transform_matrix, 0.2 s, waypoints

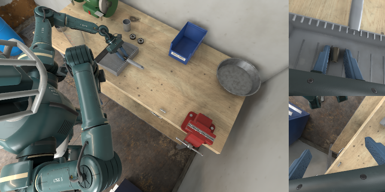R 283 55 1215, 0 0 -100, 0 100 0, 110. L 414 419 920, 49 -49 -72, -71 -71 0, 29. Camera 400 -237 1781, 10 37 -92, 98 -19 3
right matrix: -1.000 -0.001 0.000 0.283 -0.001 1.000 0.000 0.055 0.000 0.000 -1.000 1.215; gripper: 0.110
left matrix: 0.508 -0.705 0.494 0.414 -0.509 -0.709 -0.488 0.419 0.695 -0.004 -0.719 0.920; gripper: 0.029

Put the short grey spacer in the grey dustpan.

right matrix: -1.000 -0.001 -0.001 0.283 -0.001 1.000 0.001 0.055 0.001 0.001 -1.000 1.215
left matrix: 0.508 -0.705 0.495 0.414 -0.509 -0.709 -0.488 0.418 0.695 -0.005 -0.719 0.948
